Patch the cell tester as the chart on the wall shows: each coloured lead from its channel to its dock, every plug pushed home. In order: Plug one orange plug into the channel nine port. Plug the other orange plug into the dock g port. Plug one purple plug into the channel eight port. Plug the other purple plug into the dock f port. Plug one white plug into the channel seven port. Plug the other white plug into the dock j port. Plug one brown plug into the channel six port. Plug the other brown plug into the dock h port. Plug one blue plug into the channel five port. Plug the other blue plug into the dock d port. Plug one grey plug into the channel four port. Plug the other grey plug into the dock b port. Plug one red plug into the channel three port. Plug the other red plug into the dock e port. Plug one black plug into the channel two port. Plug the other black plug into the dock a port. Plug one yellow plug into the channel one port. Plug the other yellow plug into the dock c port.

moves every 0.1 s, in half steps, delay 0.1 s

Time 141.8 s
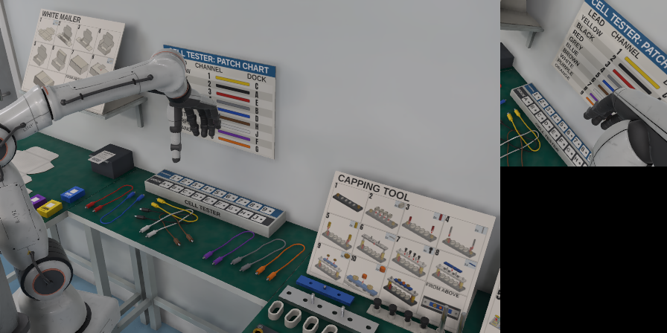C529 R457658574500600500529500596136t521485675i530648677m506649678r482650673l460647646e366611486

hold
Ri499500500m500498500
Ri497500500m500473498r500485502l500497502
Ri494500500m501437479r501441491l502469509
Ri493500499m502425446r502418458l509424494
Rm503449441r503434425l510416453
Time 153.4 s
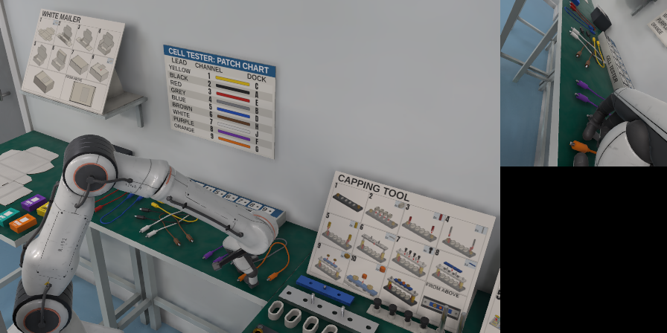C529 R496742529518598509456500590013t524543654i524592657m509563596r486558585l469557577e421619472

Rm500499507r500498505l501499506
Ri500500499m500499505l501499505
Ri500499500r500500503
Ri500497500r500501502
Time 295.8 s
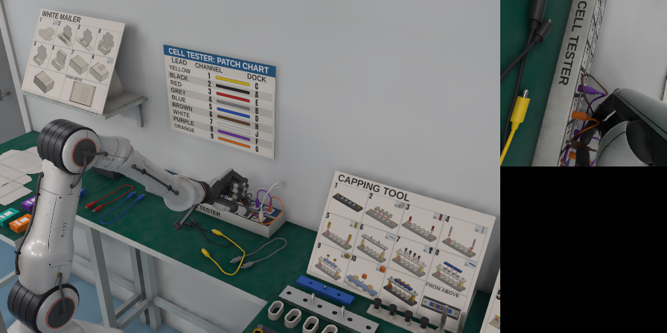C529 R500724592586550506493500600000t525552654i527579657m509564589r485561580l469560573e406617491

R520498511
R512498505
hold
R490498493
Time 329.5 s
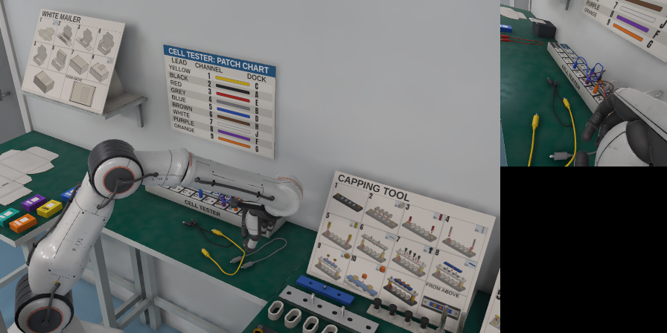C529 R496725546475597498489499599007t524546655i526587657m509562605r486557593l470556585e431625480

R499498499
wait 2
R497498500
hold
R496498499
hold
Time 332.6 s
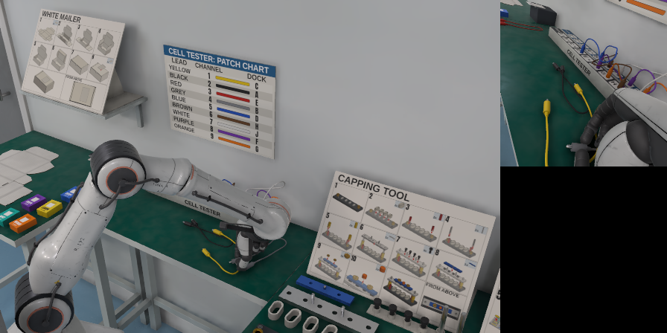C529 R490742546476597498493500600001t525549654i526581657m509562605r486557593l470556585e432626481

Rt501511495i502490495r500500496
Ri502490496m500500495r500500496l501501496
R499496501t501509497i501492497m500500496r500500496
R499490501t500505498i500495498m500500496r500501496l501501497
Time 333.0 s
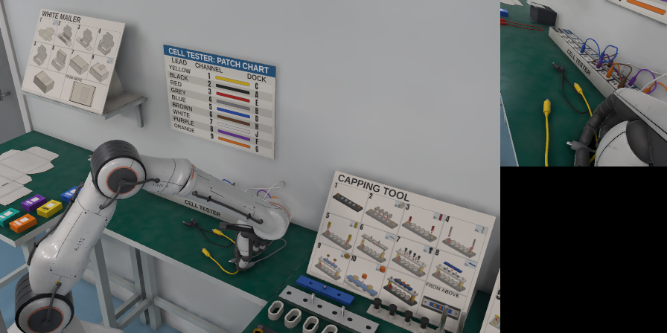C529 R490742546476597498493500600000t525551654i527578656m509562598r486557588l470556579e432626481

R499476499t500505498i500496498m500500496r500501496l500501497
R499466499m500500496r500501496l500501497
R499462499i501495498m500500496r499501496l500501497
R497466500m500501496l500501497
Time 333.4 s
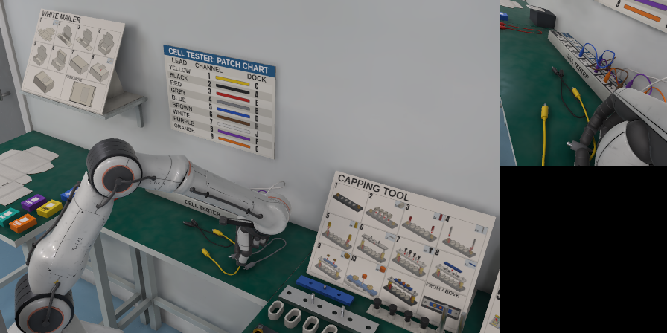C529 R490737546476597498493500600000t525551654i526578656m509562593r486558583l470558575e430625480

R499478499r499502498
hold
hold
Rm500501499r500502499l500501499
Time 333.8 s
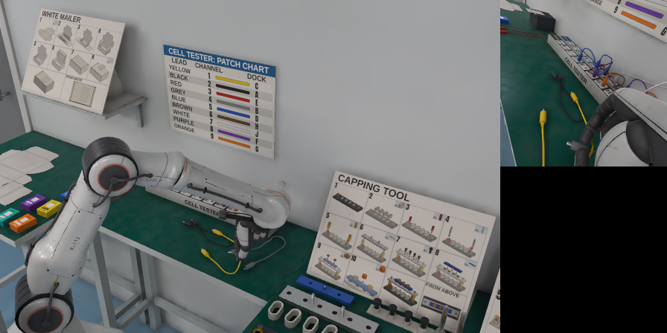C529 R490734546476597498493500600000t525551654i527578657m509563590r486559580l469559573e429623480

hold
hold
hold
hold
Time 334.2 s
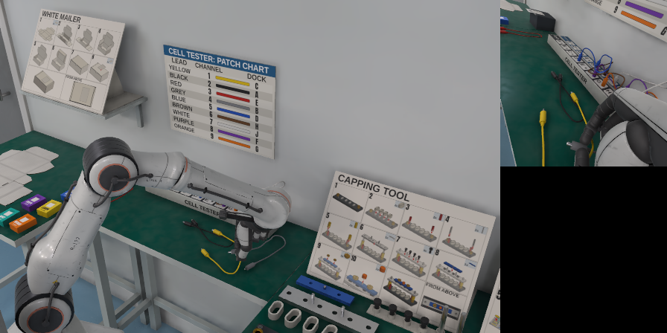C529 R490734546476597498493500600000t525551654i527578657m509564589r486561579l469560572e429623480

R477498498t500507497i501494497
R455498496
R437498494
R432498491t501507497i501493497
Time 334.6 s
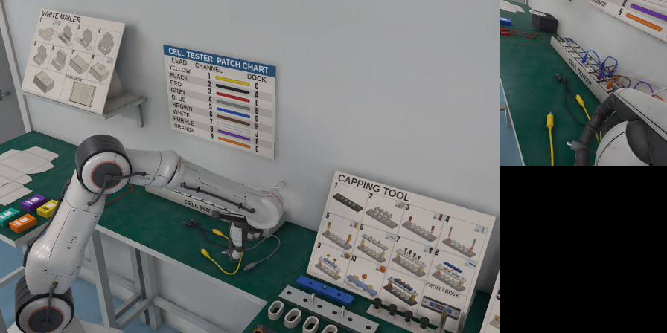C529 R484734546476597498493500600000t525551654i527578657m509564589r486561579l469560572e425622479

R437488494t501509496i501492496
R449476496500500500500t501510496i501490495
R465458497t501512495i502489494
R480442498t501513494i502488493
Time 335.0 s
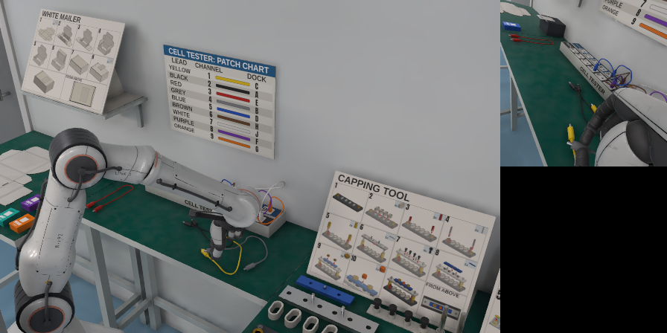C529 R472730544477597498494500600000t525551654i526578656m509564589r486561579l469560572e415616475

R492432500t501514493i502487492
R496428502i503487493
R496426499
R496426499
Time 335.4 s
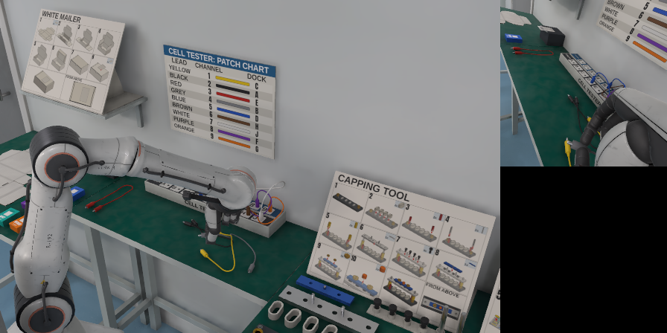C529 R470716545477597499494500600000t525552654i527578656m509564589r486561579l469560572e407613472

R497436500
R499446501
R497462500
R497472500t501512494i501488493
